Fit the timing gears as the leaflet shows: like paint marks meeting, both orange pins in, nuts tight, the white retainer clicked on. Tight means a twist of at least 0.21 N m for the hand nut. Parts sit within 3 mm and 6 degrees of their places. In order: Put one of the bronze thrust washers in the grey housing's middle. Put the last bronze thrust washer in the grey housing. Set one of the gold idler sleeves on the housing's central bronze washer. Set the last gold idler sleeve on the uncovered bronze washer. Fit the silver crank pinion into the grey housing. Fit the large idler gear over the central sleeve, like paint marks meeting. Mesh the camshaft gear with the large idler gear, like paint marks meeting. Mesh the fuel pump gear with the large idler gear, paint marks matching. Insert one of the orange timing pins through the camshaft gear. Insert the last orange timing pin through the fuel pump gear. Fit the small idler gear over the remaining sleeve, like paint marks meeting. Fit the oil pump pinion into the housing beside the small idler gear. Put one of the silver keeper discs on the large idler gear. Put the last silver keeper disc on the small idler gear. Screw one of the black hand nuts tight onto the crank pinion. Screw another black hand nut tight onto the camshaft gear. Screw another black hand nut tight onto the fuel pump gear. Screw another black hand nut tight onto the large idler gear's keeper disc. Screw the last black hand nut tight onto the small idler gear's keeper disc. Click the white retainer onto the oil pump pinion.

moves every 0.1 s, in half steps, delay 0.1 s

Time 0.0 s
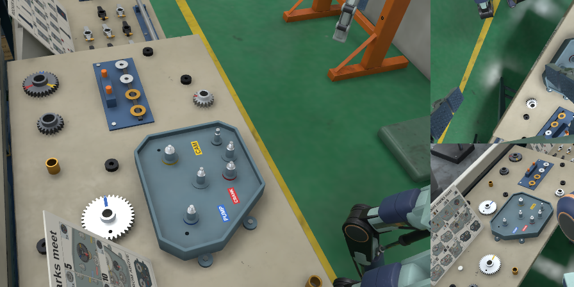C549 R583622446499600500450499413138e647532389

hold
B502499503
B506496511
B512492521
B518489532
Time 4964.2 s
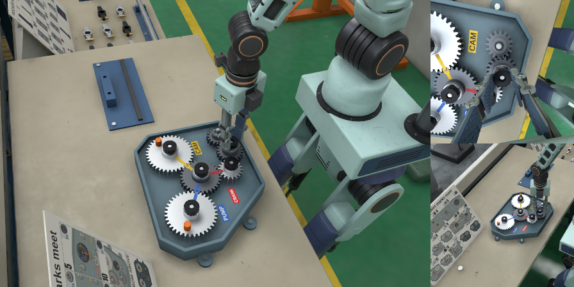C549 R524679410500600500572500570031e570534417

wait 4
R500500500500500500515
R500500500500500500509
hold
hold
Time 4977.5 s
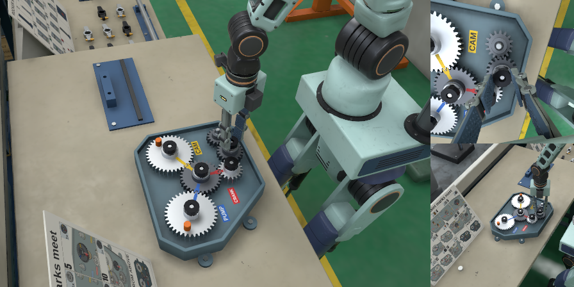C549 R524679410500600500572500570032e570534417

hold
hold
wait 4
R500500500500500500515
R500500500500500500509
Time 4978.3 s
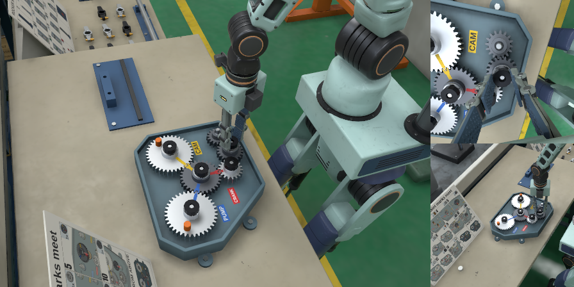C549 R524679410500600500572500570031e570534417

hold
hold
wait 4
R500500500500500500478
hold
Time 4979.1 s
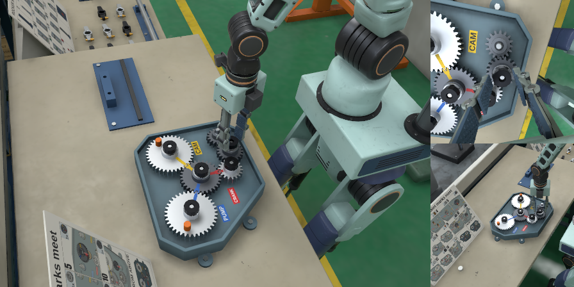C549 R524679410500600500572500570041e570534417

hold
hold
hold
hold
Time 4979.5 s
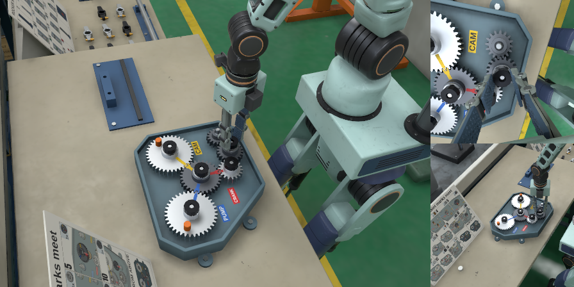C549 R524679410500600500572500570032e570534417

hold
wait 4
R500500500500500500515
R500500500500500500509
hold
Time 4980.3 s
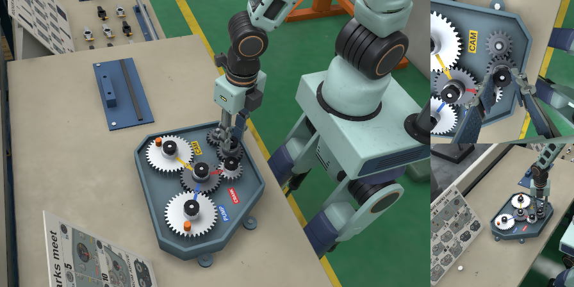C549 R524679410500600500572500570036e570534417

hold
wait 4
R500500500500500500478
hold
hold
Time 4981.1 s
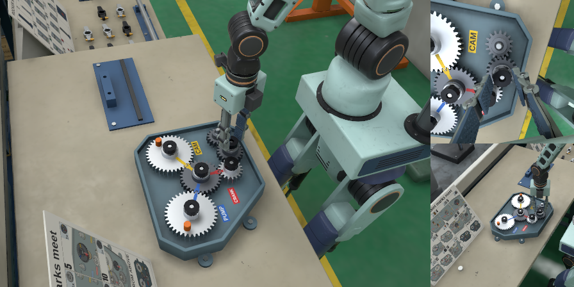C549 R524679410500600500572500570034e570534417

hold
hold
hold
hold
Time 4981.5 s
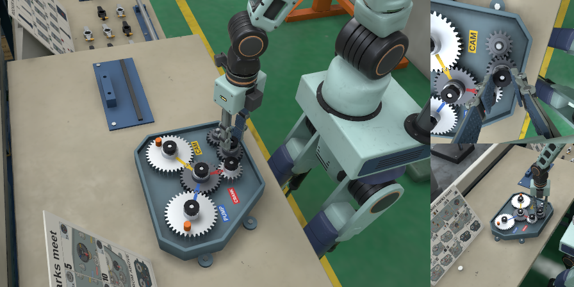C549 R524679410500600500572500570031e570534417

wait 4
R500500500500500500514
R500500500500500500509
hold
hold
